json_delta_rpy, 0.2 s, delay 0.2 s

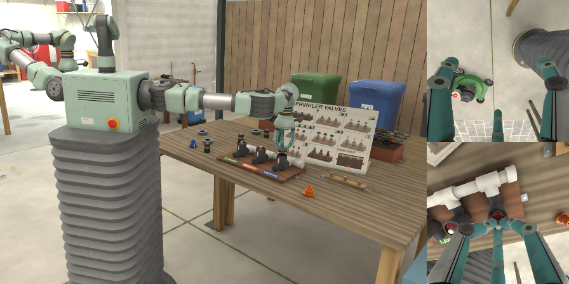R 310 -662 123, 0 0 -100, -97 -22 0, 7, tips 0 -11 146, 10 6 146, -11 7 147. L 333 384 313, 0 0 -100, 0 -100 0, 142, tips 0 82 147, 71 -41 147, -71 -41 147. Base. Camera -1198 -711 644, 92 22 -32, 24 -97 2

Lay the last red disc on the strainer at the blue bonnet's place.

{"right": {"position": {"x": 1.3, "y": 0.2, "z": -2.6}, "rotation": {"roll": 1.0, "pitch": 0.7, "yaw": 0.0}, "grip": 0.00}}
